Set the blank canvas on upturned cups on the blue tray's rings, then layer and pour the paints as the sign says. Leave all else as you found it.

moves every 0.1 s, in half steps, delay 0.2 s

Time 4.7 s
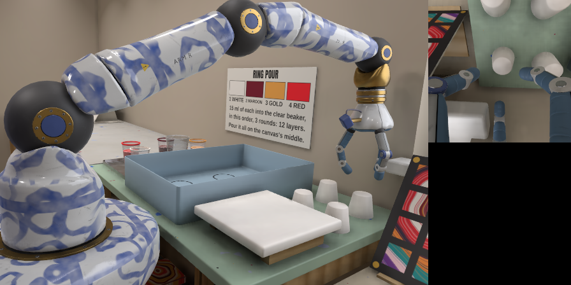C511 R590547431508600496491504600065t500459647i535520647m465520647e510478401

hold
R493506499
R486516499
R487536497
R494554498
R501566498500502500500
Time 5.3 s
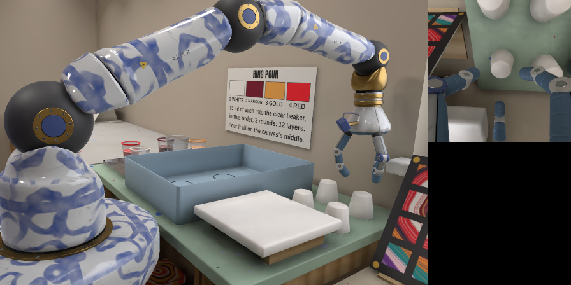C511 R588549431508600496491504600065t500459647i535520647m465520647e509476401

R504564498t500503500i497499500m503499500
R504550498t500502500
R504532498t500505499i493496498m507496498
R501514498t500501500i499499500m501499500
Rt500504499i496497499m504497499
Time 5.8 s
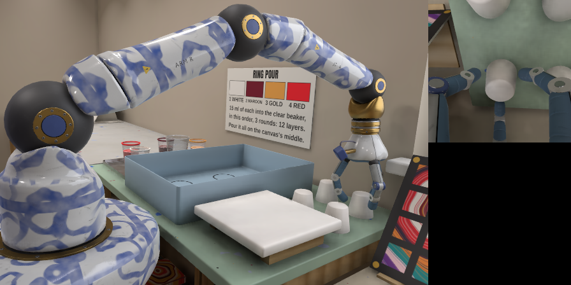C511 R588564430508600496492504600061t500461647i533519647m467519647e511480402

Rt500501501i501500501m499500501
Rt500502500i497498500m503498500
Ri499500501m501500501
Rt500505500i496498500m504498500
Ri496498500m504498500
Rt500504500i496497500m504497500
Rt500504500i496497500m504498500
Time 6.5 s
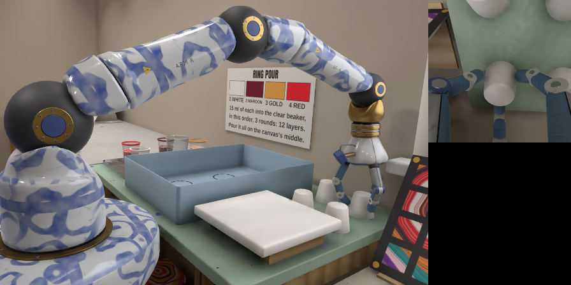C511 R588565430508600496492504600051t500466646i529517647m471517647e511480402

Rt500500501i499500500m501500500
Rt500503499i496498498m504498498
Rt500507498i491495497m509495497
hold
Rt500506498m508495497
hold
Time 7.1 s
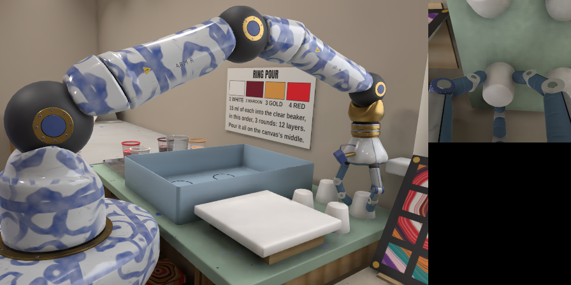C511 R588565430508600496492504600043t500470647i525515646m475515646e511480402

hold
R499488502
R496472502
R492446504
R485426509500502500500
R472414521500510500500
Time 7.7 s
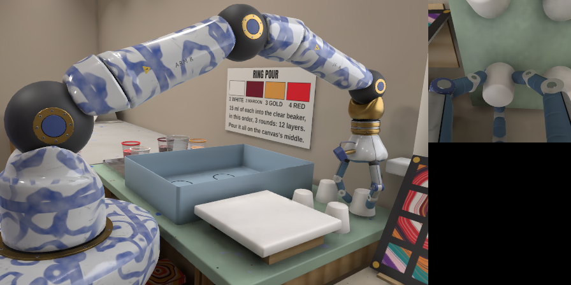C511 R588563430508600496492504600042t500471646i525514646m475514646e511479402

R458416533499518502500e461462520
R438434548499526502500
R425456560499532502500
R419478565500536500500
R417494567500538500500
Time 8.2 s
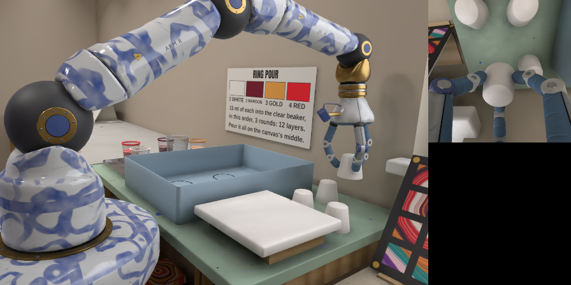C511 R579543437507600496504504600042t500471646i525514646m475514646e502469405

R416504569499540502500
R419506568499540502500
R419506568499538502500
R417504567500538500500
R417506567500538500500
